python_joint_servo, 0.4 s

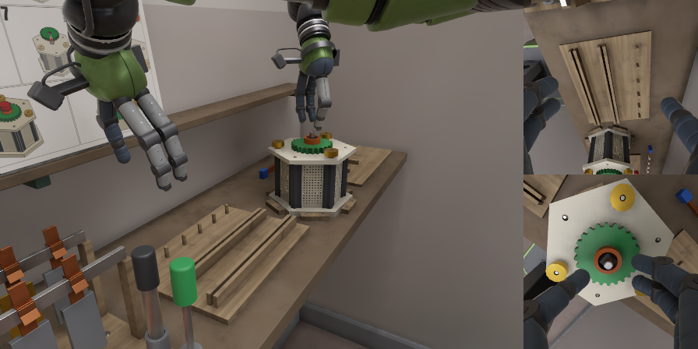R joints -25 11 84 36 -108 72, 448 9 183, 4 -2 -100, 76 -64 5, 40, tips 0 -29 146, 12 28 147, -12 28 147. L joints 36 4 94 35 -76 138, 475 402 202, -3 -21 -98, 99 -14 0, 99, tips 0 59 146, 12 -58 147, -12 -57 147. Torso joints 842. Base. Camera 102 666 351, 55 -75 -36, -81 -58 -3
right.servo_j([-0.430, 0.187, 1.457, 0.620, -1.883, 1.249])
right.gripper.move(0.040)
right.move_thumb(0.000, -0.029, 0.146)
right.move_index(0.012, 0.028, 0.147)
right.move_middle(-0.012, 0.028, 0.147)
left.servo_j([0.624, 0.064, 1.643, 0.619, -1.322, 2.414])
left.gripper.move(0.099)
left.move_thumb(0.000, 0.059, 0.146)
left.move_index(0.012, -0.058, 0.147)
left.move_middle(-0.012, -0.057, 0.147)
torso.move(0.842)
base.move(0.000, 0.000, 0.000)

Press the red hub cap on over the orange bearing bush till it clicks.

right.servo_j([-0.337, 0.074, 1.613, 0.188, -1.997, 0.327])
right.move_thumb(0.000, -0.030, 0.146)
right.move_index(0.012, 0.029, 0.147)
left.gripper.move(0.100)
left.move_middle(-0.012, -0.058, 0.147)
